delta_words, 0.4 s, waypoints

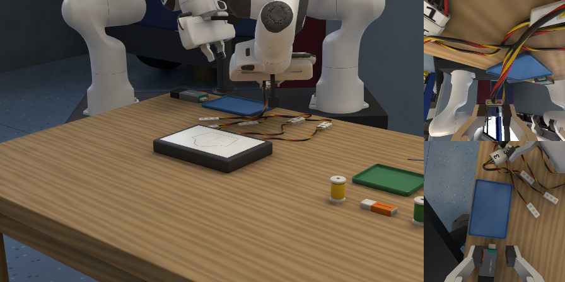R 0 384 1841, 33 90 -28, -57 -5 -82, 30. L 132 429 1714, 0 70 72, -100 -1 1, 20. Camera 520, -1 32 95, 100 3 0

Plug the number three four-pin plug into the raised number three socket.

R away 2 tipaway 0 L left 4 down 12 away 4 cw 31 tipright 1 close 19
